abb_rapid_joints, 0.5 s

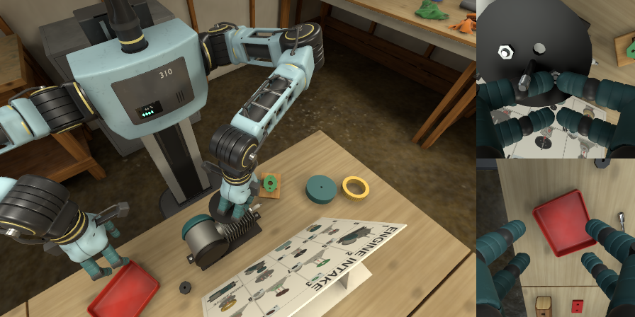R joints 127 66 -117 118 106 -89 49, 411 -264 216, 0 0 -100, 100 0 0, 54, tips 18 -35 131, 19 35 131, -19 34 131, -19 -35 131. L joints 106 21 -102 93 105 -83 7, 462 35 181, 0 0 -100, -46 89 0, 1, tips 19 8 109, 19 -9 109, -19 -8 109, -19 9 109. Torso joints 653. Base. Camera 706 -87 723, -54 28 -79, 54 84 -7
T_ROB_R: MoveAbsJ [127.0,65.7,-117.2,118.2,105.9,-89.1,48.8], vmax, fine, tool0;
T_ROB_R: g_MoveTo 53.6;
T_ROB_R: Set_thumb [18.3,-34.9,131.0];
T_ROB_R: Set_index [18.6,34.9,131.1];
T_ROB_R: Set_middle [-18.6,34.5,131.2];
T_ROB_R: Set_ring [-18.6,-34.7,131.1];
T_ROB_L: MoveAbsJ [106.1,21.3,-101.9,93.1,104.7,-83.4,7.0], vmax, fine, tool0;
T_ROB_L: g_MoveTo 1.3;
T_ROB_L: Set_thumb [18.6,8.3,109.1];
T_ROB_L: Set_index [18.6,-9.2,109.4];
T_ROB_L: Set_middle [-18.6,-8.4,109.1];
T_ROB_L: Set_ring [-18.6,8.7,109.4];
Set_torso [653.3];
Set_base [0.0,0.0,0.0];

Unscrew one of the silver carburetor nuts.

T_ROB_R: MoveAbsJ [126.9,65.6,-117.2,118.2,105.9,-89.0,48.8], vmax, fine, tool0;
T_ROB_R: g_MoveTo 53.9;
T_ROB_R: Set_thumb [18.3,-35.1,131.0];
T_ROB_R: Set_index [18.6,35.3,131.2];
T_ROB_R: Set_middle [-18.6,34.9,131.2];
T_ROB_R: Set_ring [-18.6,-35.1,131.2];
T_ROB_L: MoveAbsJ [110.4,23.7,-106.1,98.6,107.5,-80.0,69.1], vmax, fine, tool0;
T_ROB_L: g_MoveTo 0.5;
T_ROB_L: Set_thumb [18.6,3.9,106.6];
T_ROB_L: Set_index [18.6,-1.6,104.8];
T_ROB_L: Set_middle [-18.6,-1.0,105.0];
T_ROB_L: Set_ring [-18.6,1.1,105.1];
